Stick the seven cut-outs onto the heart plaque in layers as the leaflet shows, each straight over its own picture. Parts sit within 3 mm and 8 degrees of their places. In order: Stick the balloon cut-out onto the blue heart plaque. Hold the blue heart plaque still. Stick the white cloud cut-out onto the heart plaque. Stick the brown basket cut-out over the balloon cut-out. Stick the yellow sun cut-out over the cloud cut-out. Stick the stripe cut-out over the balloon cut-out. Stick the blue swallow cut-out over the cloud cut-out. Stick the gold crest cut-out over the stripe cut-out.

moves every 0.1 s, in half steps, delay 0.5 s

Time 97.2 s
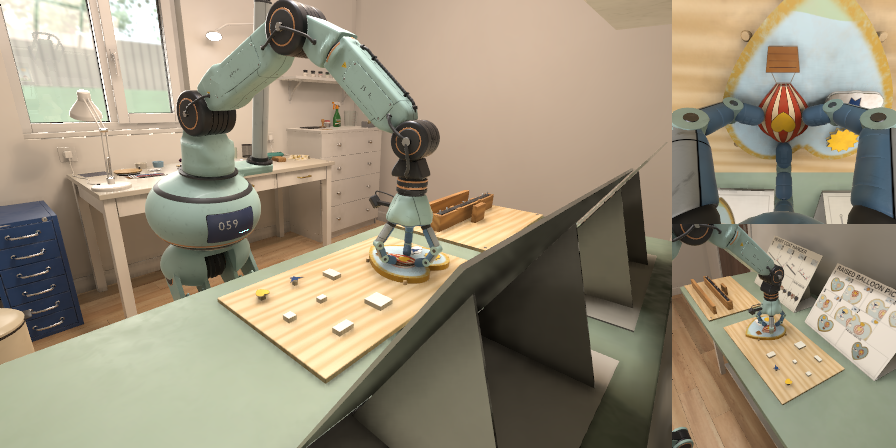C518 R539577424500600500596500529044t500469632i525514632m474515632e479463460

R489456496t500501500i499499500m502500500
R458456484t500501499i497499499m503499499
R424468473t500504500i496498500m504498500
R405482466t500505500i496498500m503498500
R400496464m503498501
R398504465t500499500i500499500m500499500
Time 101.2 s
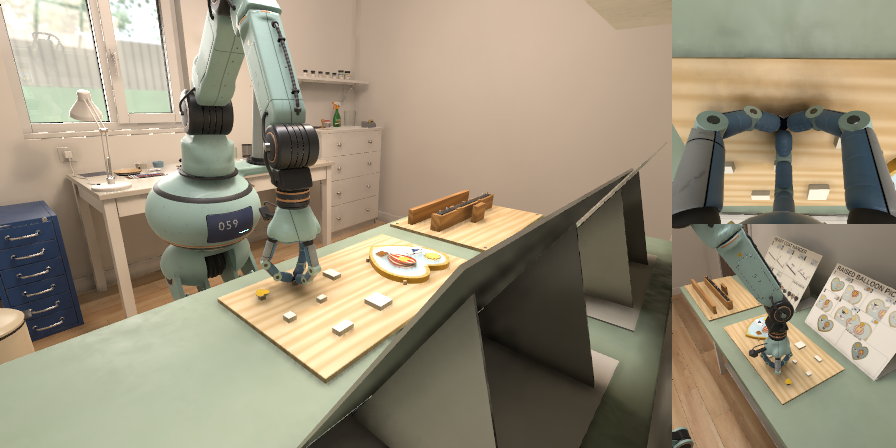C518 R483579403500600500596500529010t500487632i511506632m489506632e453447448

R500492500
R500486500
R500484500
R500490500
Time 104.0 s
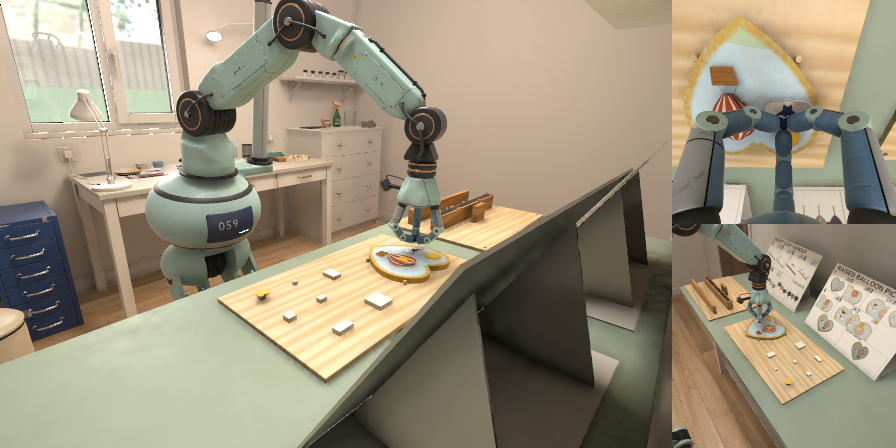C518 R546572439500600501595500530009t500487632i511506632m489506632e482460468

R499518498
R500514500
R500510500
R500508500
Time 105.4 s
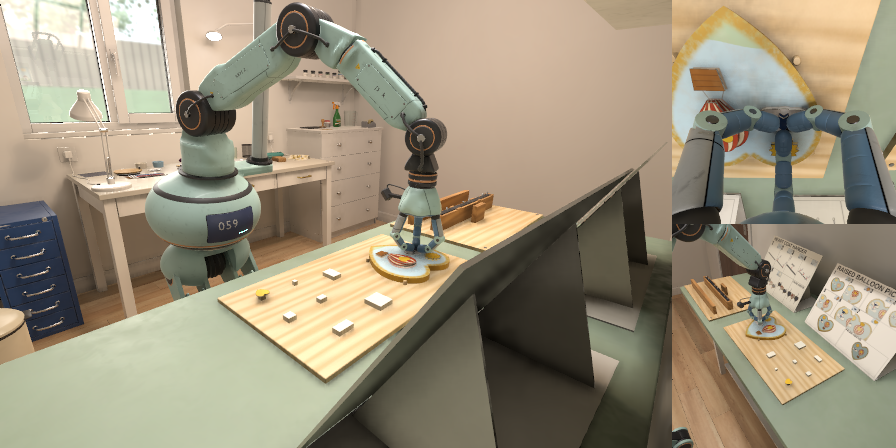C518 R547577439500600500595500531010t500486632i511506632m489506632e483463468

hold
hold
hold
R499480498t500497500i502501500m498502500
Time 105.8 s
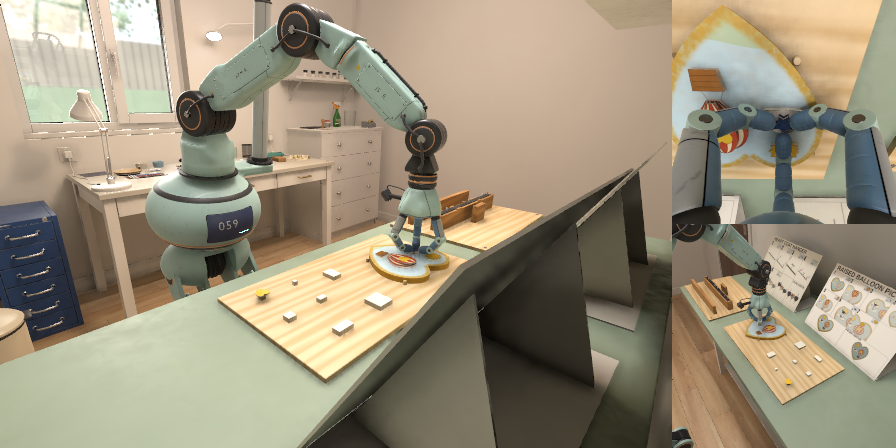C518 R547577439500600500595500531020t500480632i516508632m485508632e483463468

R491460495t500496500
R466456478t500497500
R436464461t500499500i501501500
R420478449
R413494443
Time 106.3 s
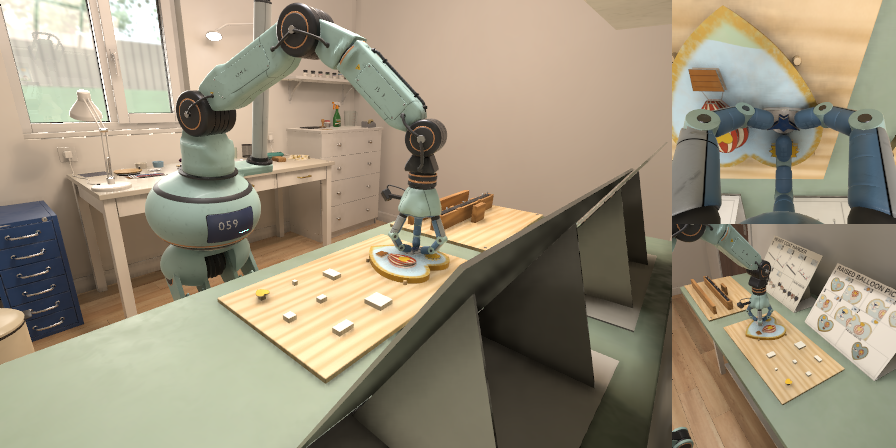C518 R547577439500600501595500531025t500480633i518510633m482510633e483463468

R411502444
R411502444
R412502446
R409502445
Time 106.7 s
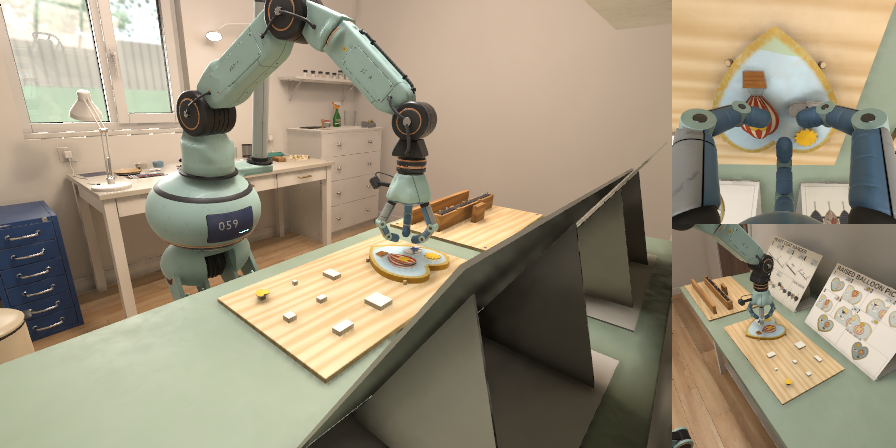C518 R537568433501600500595499531030t500476633i520511633m481512633e477455466

R411502444
R413502445
R412502446
R411502444
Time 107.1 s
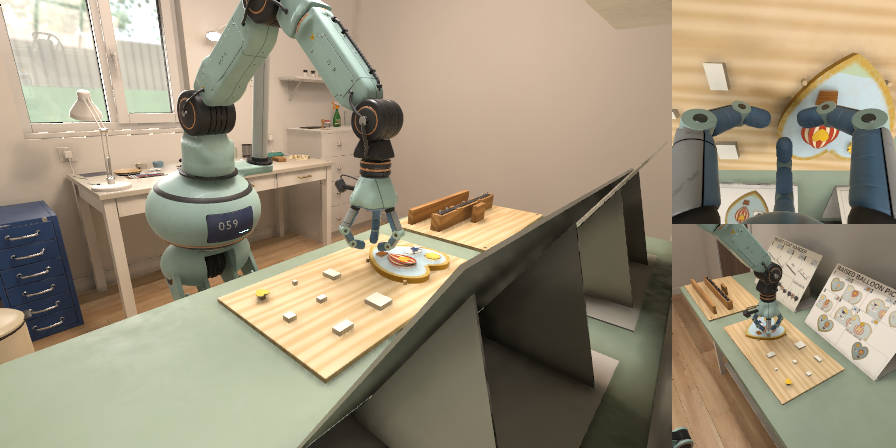C518 R518568420501600501595499531030t500477633i520512633m480512633e468448460

R414502447
R419502447
R429502455
R439502462
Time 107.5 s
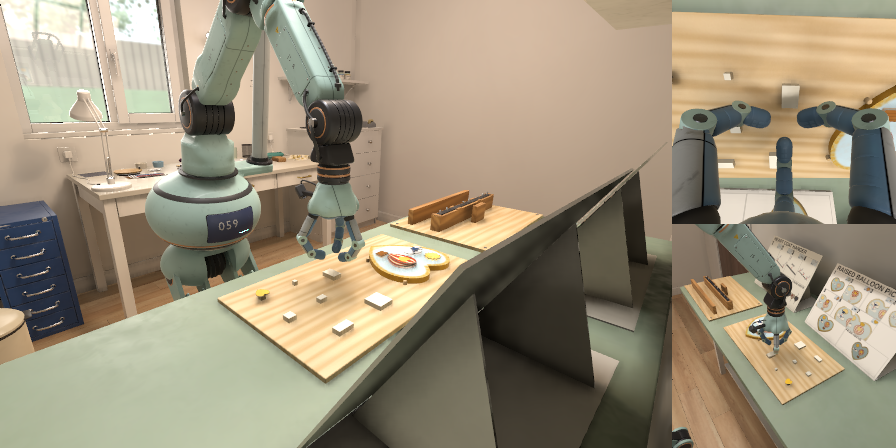C518 R498569408500600501595499531030t500477633i520512633m480512633e459445454

R451500470
R463500477
R481500487
hold
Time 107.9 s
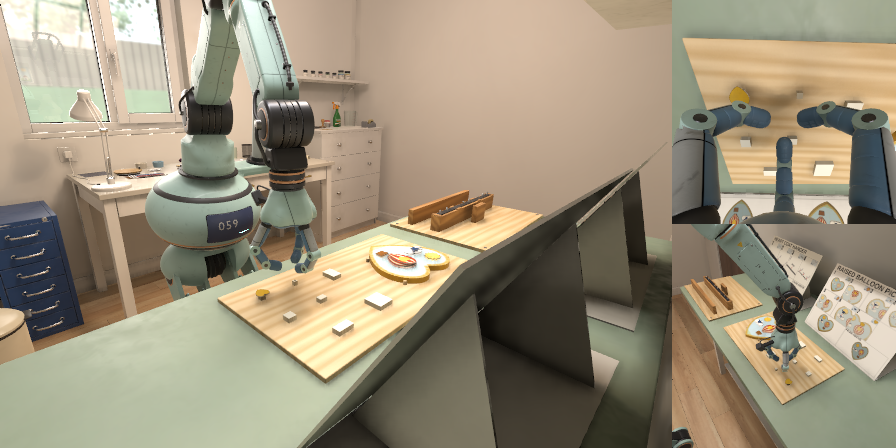C518 R480569396500600501595500531030t500477633i520512633m480512633e450444448

hold
hold
hold
R498522501499502498500
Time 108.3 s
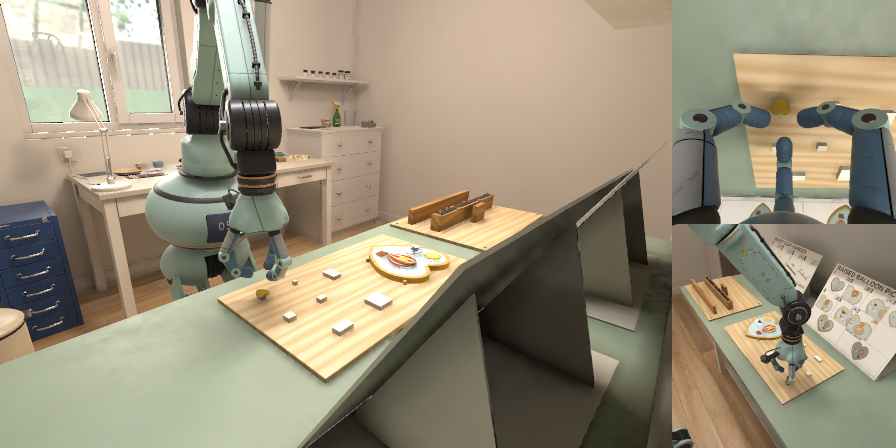C518 R470570390500600501595500531030t500477633i520512633m480512633e445445445

R498544501
R498544501500502500500
R501532502
R501516502
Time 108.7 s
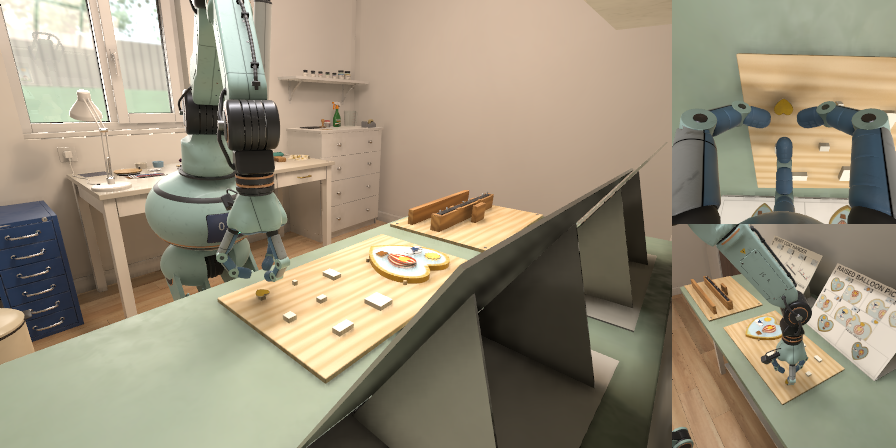C518 R470570390500600500595500531030t500477633i520512633m480512633e445445444

R500504500
hold
Rt500511500i490494500m509494500
Rt500503499i497498498m503498498
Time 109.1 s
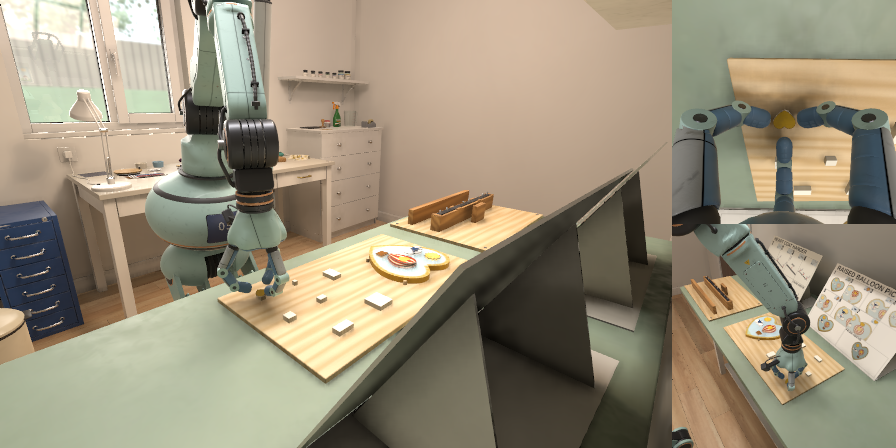C518 R470577390500600500596500529030t500477633i520512633m480512633e446448442

Rt500504500i497498500m503498500
Rt500503500i495498500m504497500
Rt500503501i496498501m503498501
Rt500504500i496498500m504498500
Rt500500499i499499499m502499499
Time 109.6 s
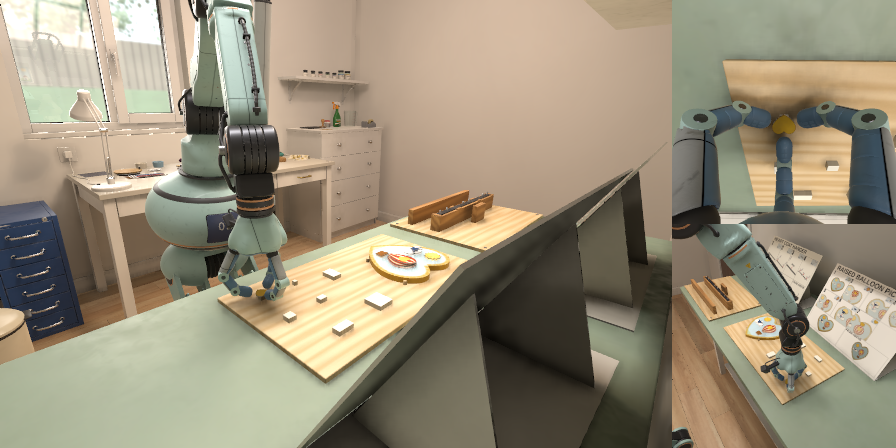C518 R470579390500600500596500529027t500479633i519511633m482511633e446450441

Rt500502498i497498497m504498497
hold
Rm503498498
hold
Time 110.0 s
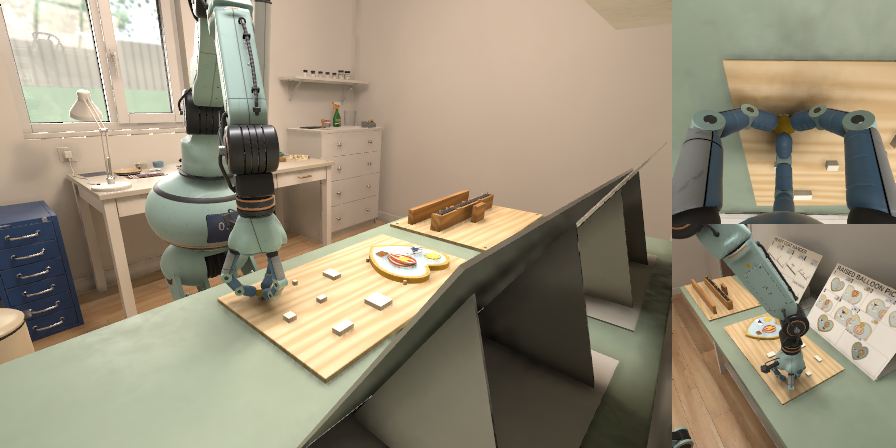C518 R470578390500600500596500529016t500484633i513508633m486508633e446450441

hold
R500498500
hold
R500496500
R500494500
R500490500
R500484500
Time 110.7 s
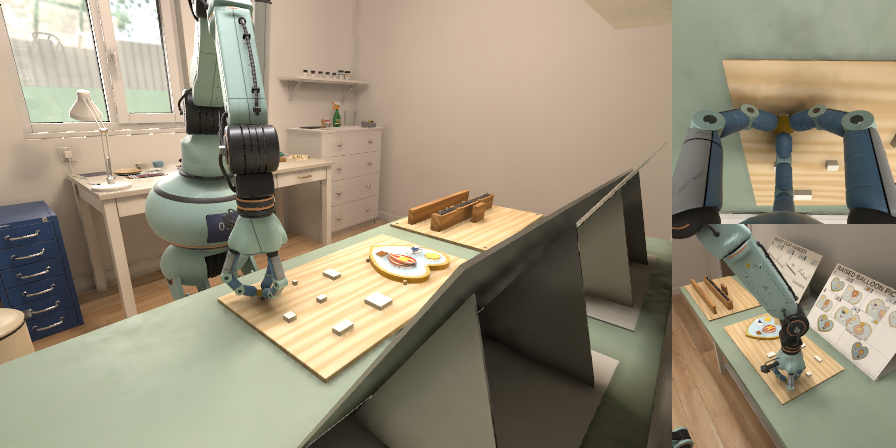C518 R470578390500600500596500529015t500484633i513508633m486508633e446450441

R500486500
R500494500
hold
hold
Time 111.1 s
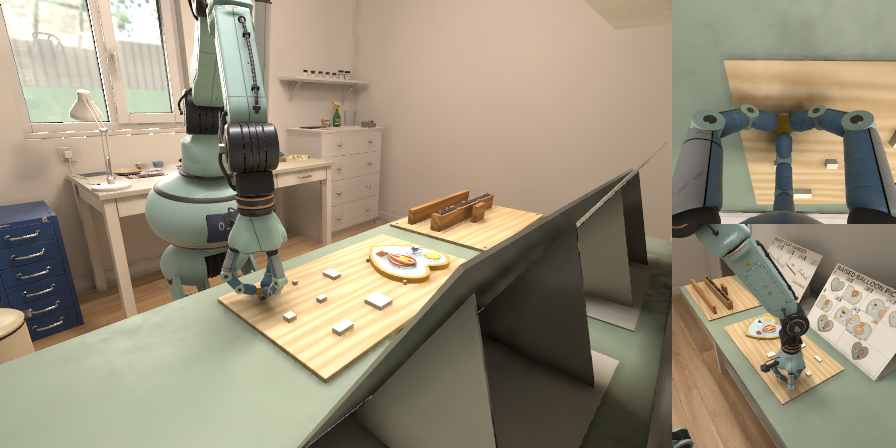C518 R470578390500600500596500529015t500484633i513507632m487508633e446449441

R508478503
R519458509
R546462523
R572478538
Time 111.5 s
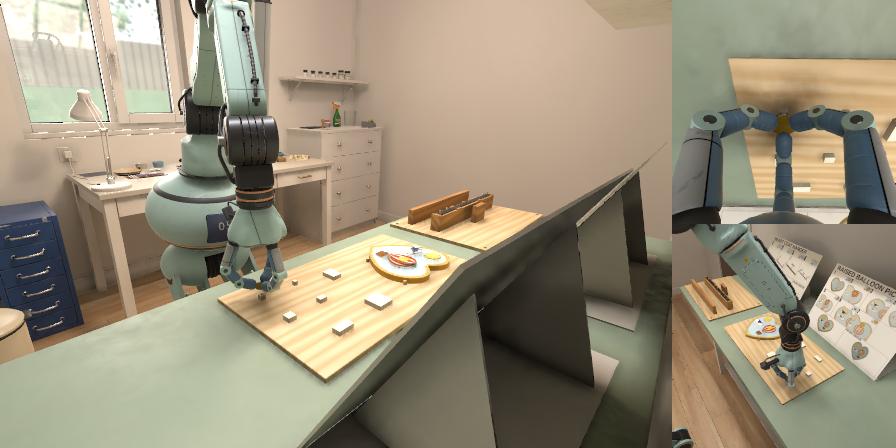C518 R470575390500600500596500529015t500484633i513507632m487508633e446448442

R588490543
R588498543
R588500543
R588500543
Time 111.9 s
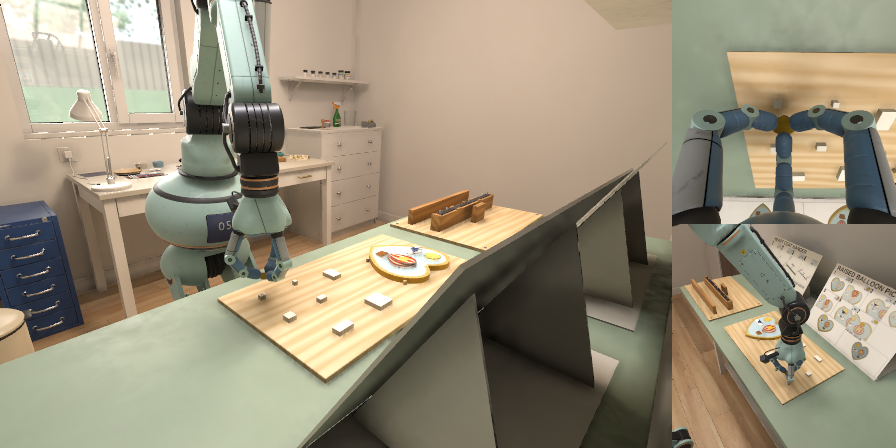C518 R473570391500600500596500529015t500484633i513507632m487508633e446445445

R591500544
R588502543
R588502543
R588500543500500500500
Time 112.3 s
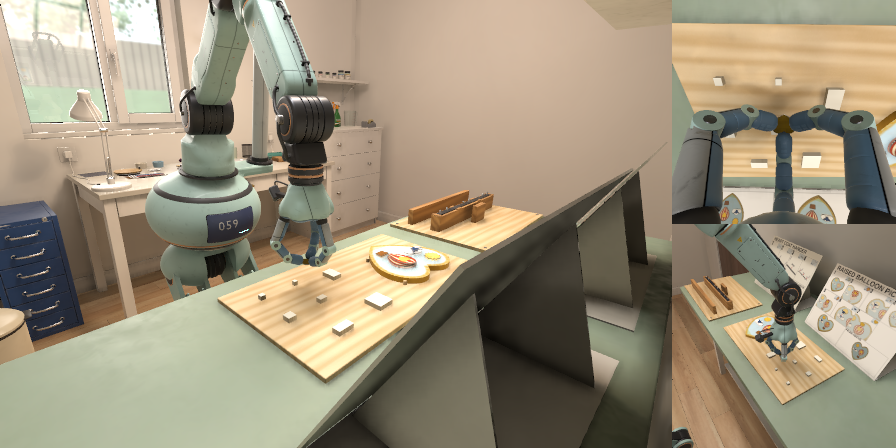C518 R491568401500600500596500529015t500484633i513507632m487508633e453444450

R586500544
R579502539
R568506533
R557508529
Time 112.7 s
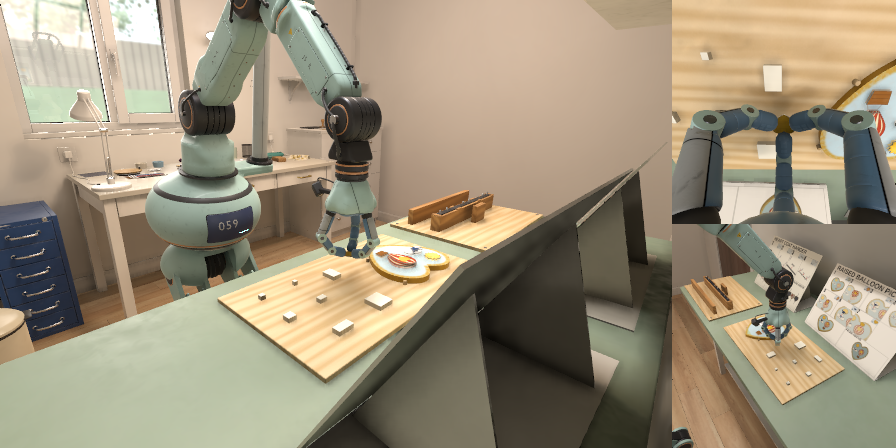C518 R511568411500600500596500529015t500484633i513507632m487508633e462447455

R545514521
R531518515
R514512507
R503504503
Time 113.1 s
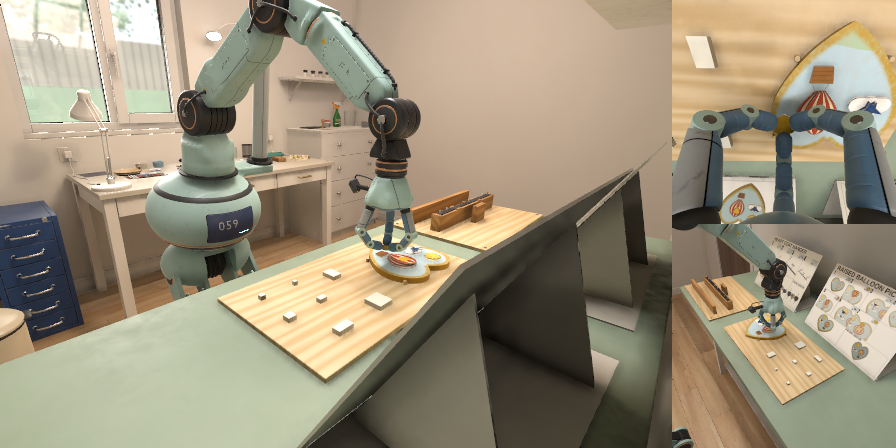C518 R529568420500600500596501529015t500484633i513507632m487508633e471453460

hold
hold
R500510500500498500500i498499499
R500518500500496500500
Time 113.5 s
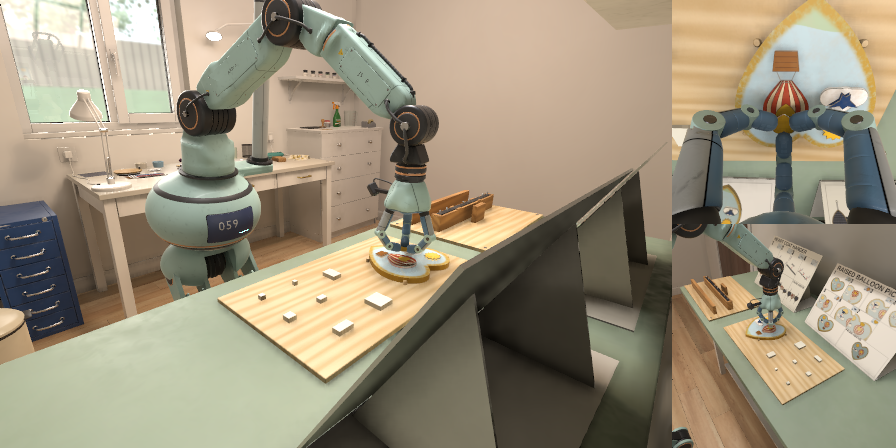C518 R538571424500600500596500529015t500484633i513507632m487508633e477458462

R500518500
R500514500
R500510500
R500508500
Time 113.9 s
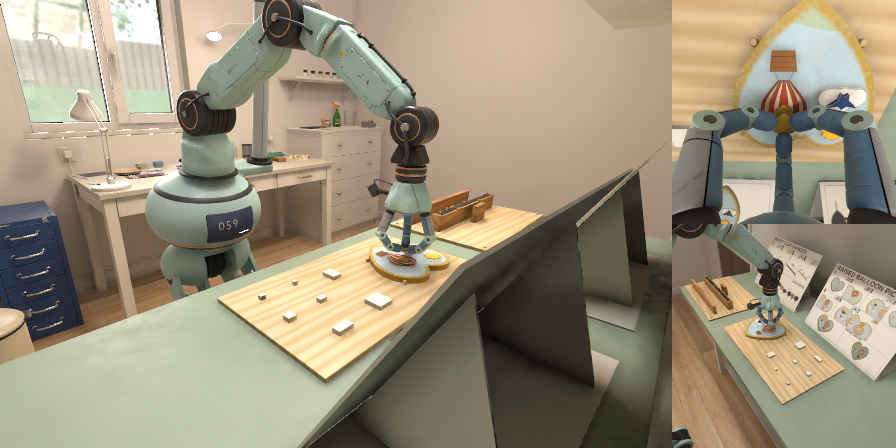C518 R538571424500600500596500529015t500484633i513507632m487508633e477459462

R500506500
hold
hold
Rt500501499i499499499m501499499
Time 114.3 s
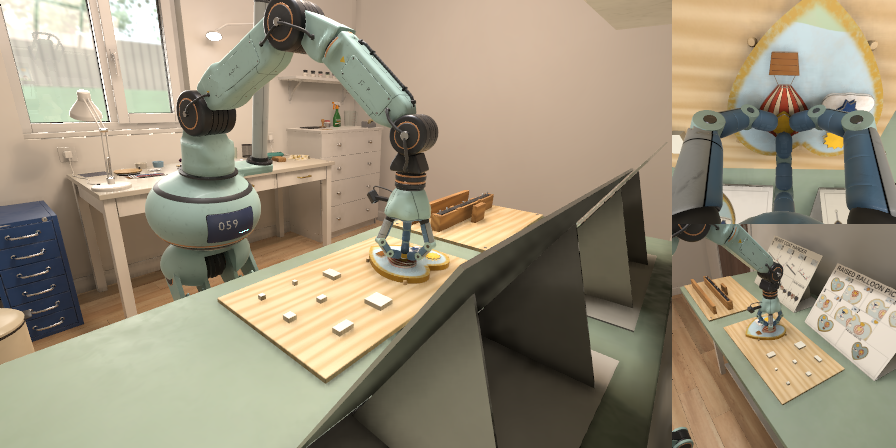C518 R538575425500600500595500531015t500484633i513507633m487508633e478461461

Rt500500501i499500500m501500500
Rt500498500i502501500m498501500
Rt500495500i504502500m496502500
Rt500493500i507504500m493504500
hold
Rt500498500m497502500
Ri501501500
hold
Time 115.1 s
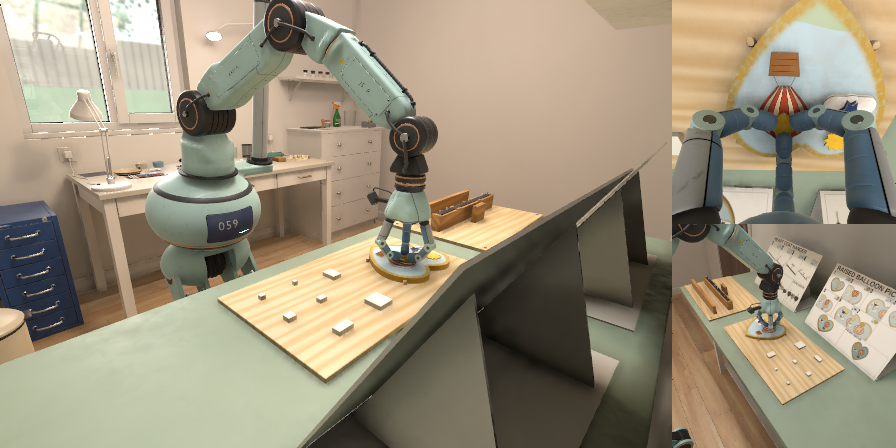C518 R538575425500600500595500531015t500484632i513508632m487508632e478461461

hold
hold
R500476500t500490501i510506503m490506503
R500450500t500486506i513508507m487508507
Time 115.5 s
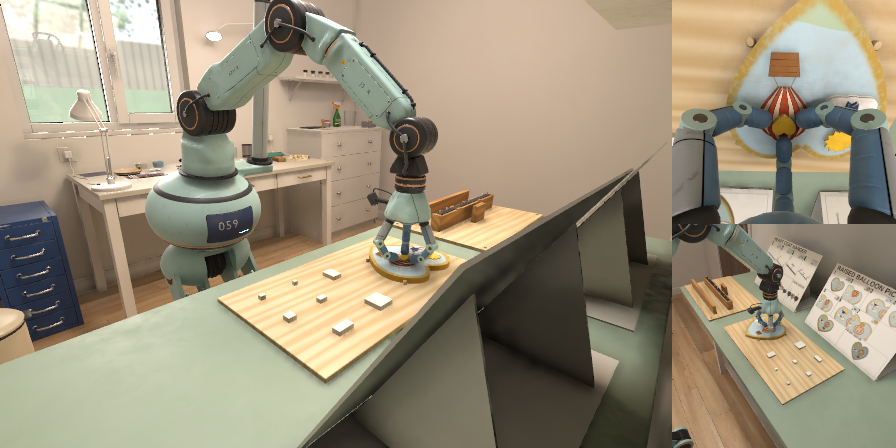C518 R538576425500600500595500531029t500477632i520511632m480511632e478461461

R500424500t500486507
R500406500
R502406499
R502416499
R500430500
R500444500
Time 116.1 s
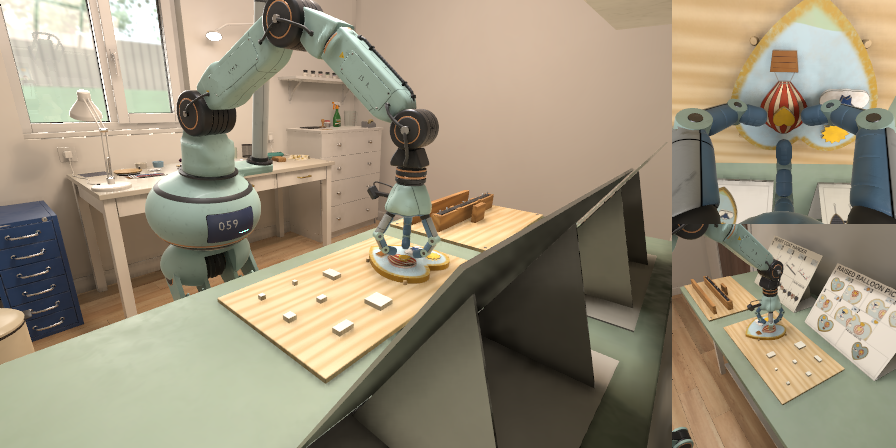C518 R538571424500600500595500531045t500470634i527516635m473515635e477458462

R500472500
hold
R502500499
hold
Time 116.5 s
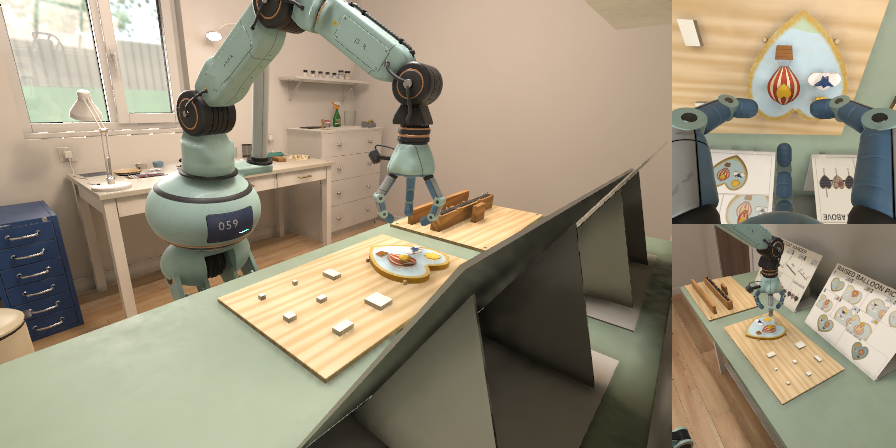C518 R538551424500600500595500531059t500462640i532519639m468519639e472449465

hold
hold
hold
hold
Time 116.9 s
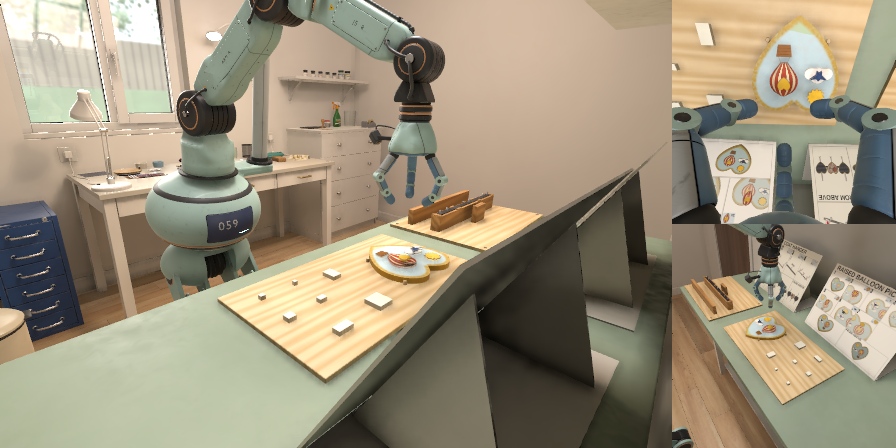C518 R538543424500600500595500531060t500462640i532519639m468519639e470446466

hold
hold
hold
hold
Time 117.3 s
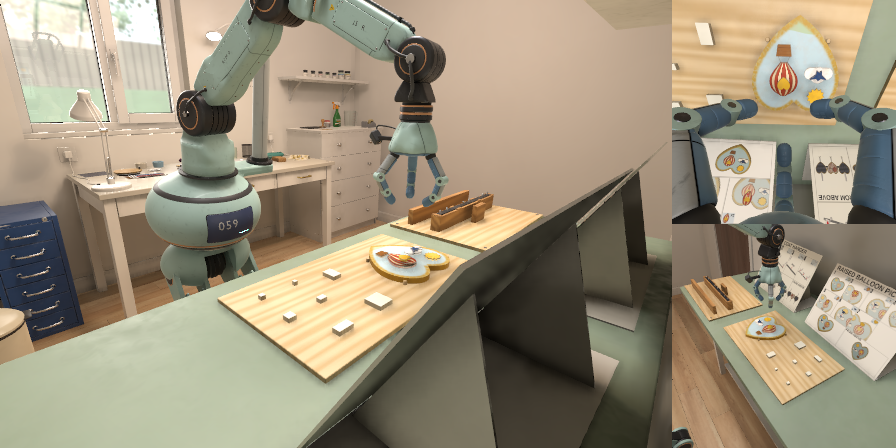C518 R538543424500600500595500531060t500462640i532519639m468519639e470446466

hold
hold
hold
hold
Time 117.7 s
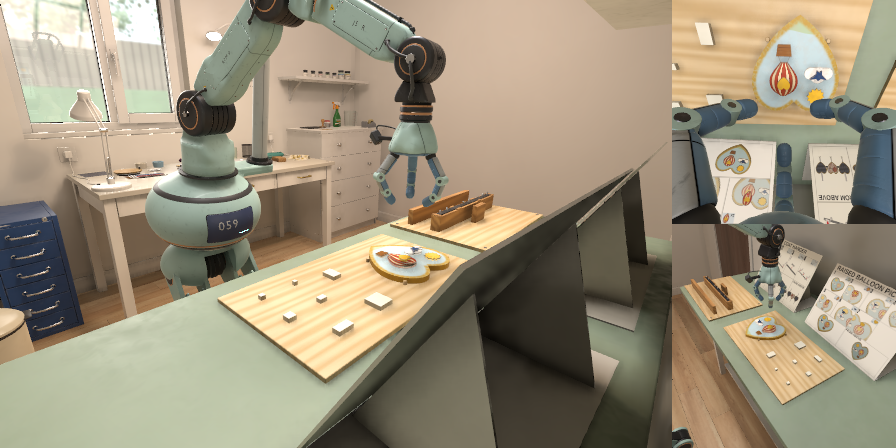C518 R538543424500600500595500531060t500462640i532519639m468519639e470446466

done
